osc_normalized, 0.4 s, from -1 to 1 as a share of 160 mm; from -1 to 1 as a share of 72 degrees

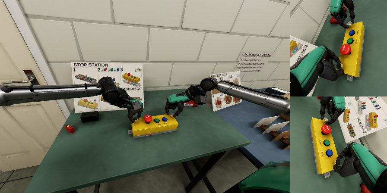R 450 -317 959, 0 -1 -100, 76 66 0, 6, tips 16 32 124, 15 63 125, 7 44 65, -10 41 57, -21 40 52. L 475 -128 957, -1 1 -100, -51 86 1, 6, tips 14 -32 124, 16 -63 125, 6 -44 66, -9 -40 58, -21 -40 53. Base. Camera 152 -34 1298, 78 -33 -53, -36 -93 5

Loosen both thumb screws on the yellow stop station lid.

[-0.002, 0.002, 0.000, -0.001, 0.000, 0.561, 1.00, 0.000, 0.000, 0.000, 0.000, 0.000, 0.000, 0.000, 0.003, -0.010, -0.003, 0.012, -0.009, -0.002, 0.006, -0.006, 0.007, 0.001, -0.002, 0.003, -0.004, 0.555, 1.00, 0.000, 0.000, 0.000, 0.000, 0.000, 0.000, 0.001, -0.007, -0.014, -0.006, -0.004, -0.004, -0.001, -0.004, -0.007, 0.000, 0.000, 0.000]
